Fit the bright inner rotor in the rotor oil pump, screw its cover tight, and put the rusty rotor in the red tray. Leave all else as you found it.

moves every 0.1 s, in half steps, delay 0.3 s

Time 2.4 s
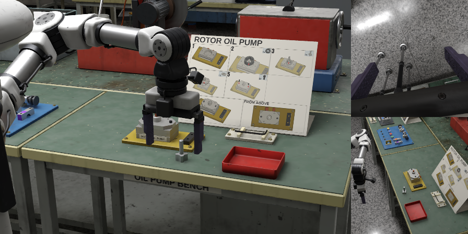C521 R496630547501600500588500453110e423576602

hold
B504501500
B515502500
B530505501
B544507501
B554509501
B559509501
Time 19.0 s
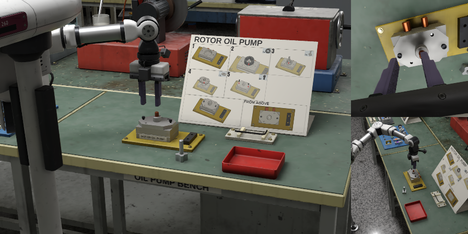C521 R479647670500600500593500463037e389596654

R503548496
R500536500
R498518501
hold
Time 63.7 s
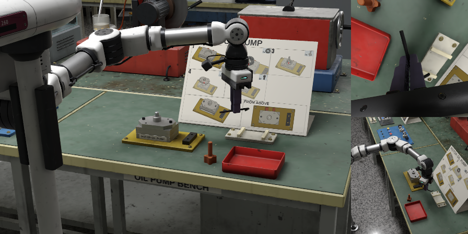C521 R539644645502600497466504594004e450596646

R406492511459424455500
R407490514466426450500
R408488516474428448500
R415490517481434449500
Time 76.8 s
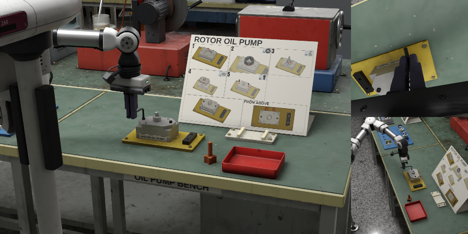C521 R465652656500600500411500546004e374589648

R465500538498586501500
R468502546500588500500
R478502552502588499500
R486502555503586501500
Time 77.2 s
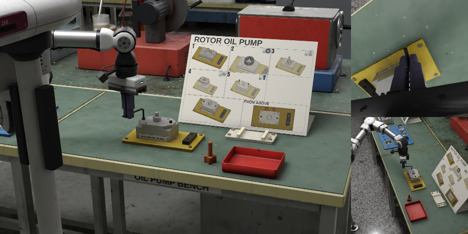C521 R461652659500600500426500568004e371591647

R495502555503582501500
R502502556502580499500
R513502556504580498500
R519500555504578498500
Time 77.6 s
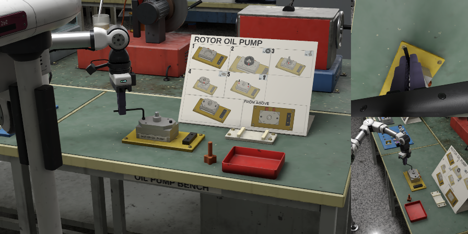C521 R456652668500600499481501598004e368596646

R527500549504576498500
R533500547504574498500
R539500541503570496500
R544500537505568496500
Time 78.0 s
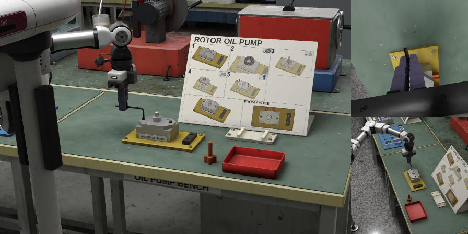C521 R457652677499600498539502592004e372599649

R547500531505568496500
R551500525504566494500
R554500517502564495500
R556500511502562495500
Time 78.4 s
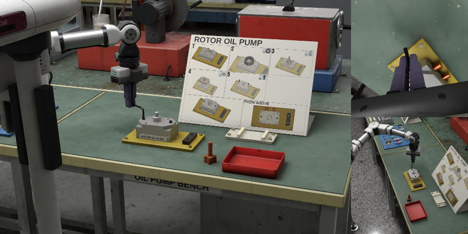C521 R463652684498600498580503560004e380601652

R555500505502562495500
R557500500501560493500
R557500494501558493500
R556500487501558493500
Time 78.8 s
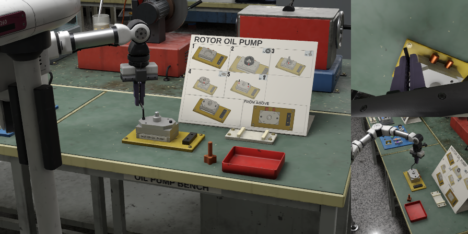C521 R470652687497600499598503518004e388602654

R555500481499556494500e527514505
R553500477498554492500
R551500472498554492500
R547500469497550495500
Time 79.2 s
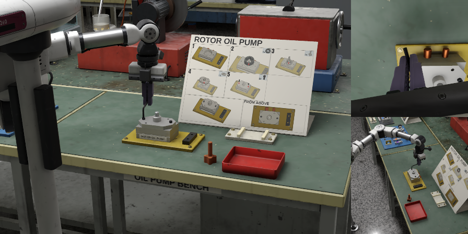C521 R475652687497600500598503482004e393602656

R538500473497532495500
hold
hold
R519498484497502495500
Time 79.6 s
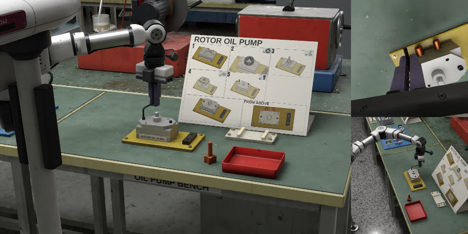C521 R481652685497600501585503448004e397603656

R513498490497496495500
R502498499497486495500
R494500505496478495500
R493506508486480504500
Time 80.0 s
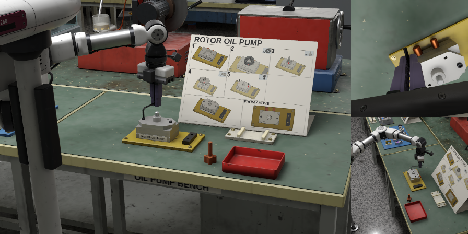C521 R482652684498600502581503442004e398603656

R498514505478488510516
R501512502483496510500
hold
hold
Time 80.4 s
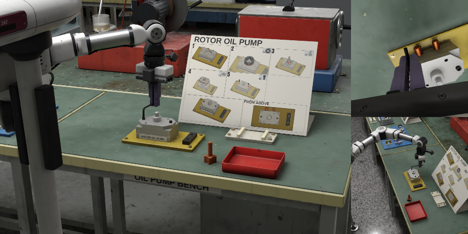C521 R481653685498600497587500451004e397604656

R498500501503498501500
R497502504507502515500
R496504502513504532500e549448497
R496502502522508547500e579416490
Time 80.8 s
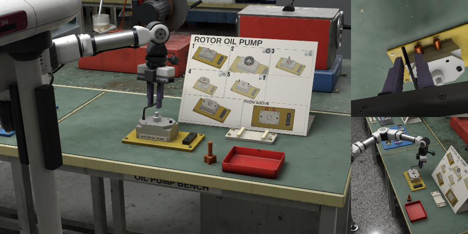C521 R481654685494599489588500452020e401605657

R493496503528510555500e594420483
R492494502532510560500e602438477
R492494497533510562500e603460474
R490492489532510560500
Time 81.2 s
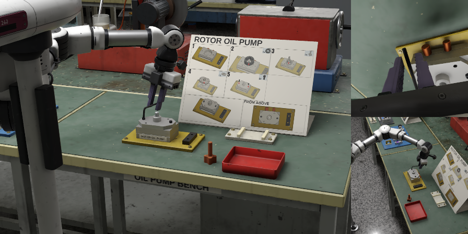C521 R480655686474596498584522451020e410595656

R487490482531510556500e586480471
R486492480526508547500e571482472
R490492483520506539500e557492476
R495496489511504524500
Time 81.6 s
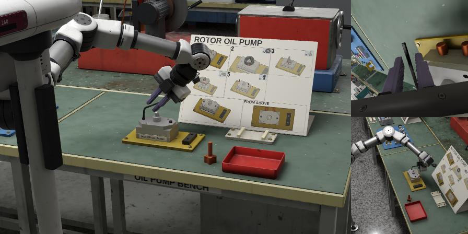C521 R478654685433570524558570457020e431586651

hold
hold
hold
R505500497506500504500e516498492
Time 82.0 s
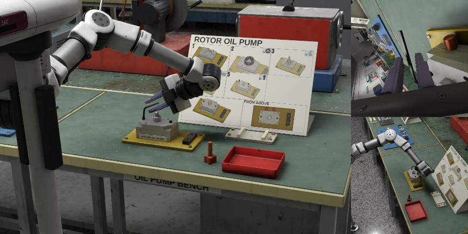C521 R476652682420549535538586465020e443584647

R512496497512500508480e530494484
Re525494486
hold
R500500500
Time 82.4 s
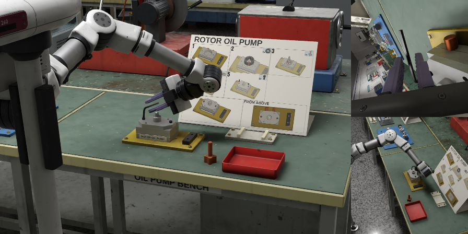C521 R477652681419547536536587468020e444584646

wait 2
R500500500502500499500
R497496499508500489500
R496490497515498480500
R496486497512498483500
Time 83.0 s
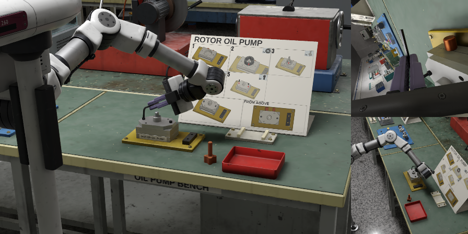C521 R478652681419545537535589470004e447583644

R497484499
R500474500498496496500
R501460497496490491500
R504448494492482484500
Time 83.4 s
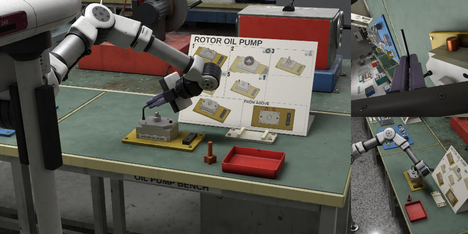C521 R477650681423550540544587477004e443579644

R509446491492474477500
R526462486491472476500
R544482480493470475500
R571498472493466470500
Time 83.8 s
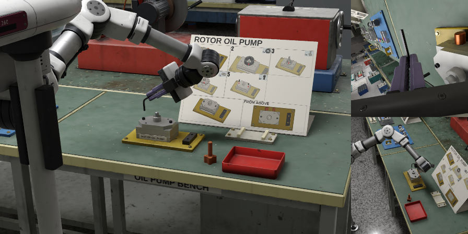C521 R477644680424554535549584478004e440575644

R590508465494458463500
R603512461497452455500
R609512460502450453500
R614512460506450451500
